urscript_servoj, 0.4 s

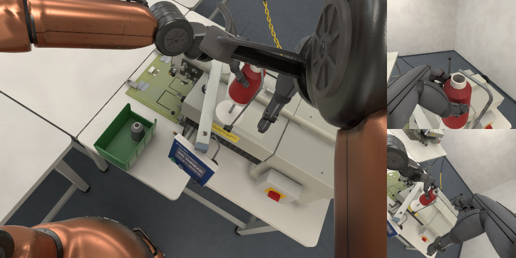R joints -16 1 18 80 -36 77 29, 411 -125 866, 0 0 -100, 100 0 0, 81, tips 13 -10 103, 18 89 104, 3 90 105, -11 90 102. L joints 7 37 38 88 -25 17 46, 585 -80 684, -2 -78 -62, -100 3 0, 46, tips 12 -8 104, 17 -66 105, 3 -68 105, -11 -65 102. Torso joints 525. Camera 188 -84 1121, 43 9 -90, 49 -86 15
servoj([-0.2865, 0.0221, 0.3155, 1.3978, -0.6270, 1.3451, 0.5074]) # right
rq_move(0) # right
set_thumb([0.013, -0.010, 0.103]) # right
set_index([0.018, 0.089, 0.104]) # right
set_middle([0.003, 0.090, 0.105]) # right
set_ring([-0.011, 0.090, 0.102]) # right
servoj([0.1236, 0.6530, 0.6682, 1.5327, -0.4340, 0.2947, 0.7961]) # left
rq_move(110) # left
set_thumb([0.012, -0.008, 0.104]) # left
set_index([0.017, -0.066, 0.105]) # left
set_middle([0.003, -0.068, 0.105]) # left
set_ring([-0.011, -0.065, 0.102]) # left
set_torso([0.525])

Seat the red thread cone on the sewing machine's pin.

servoj([0.1307, 0.6654, 0.6640, 1.5443, -0.4330, 0.2792, 0.7911]) # left
rq_move(157) # left
set_thumb([0.014, -0.035, 0.099]) # left
set_index([0.018, -0.052, 0.103]) # left
set_middle([0.003, -0.059, 0.104]) # left
set_ring([-0.010, -0.061, 0.101]) # left
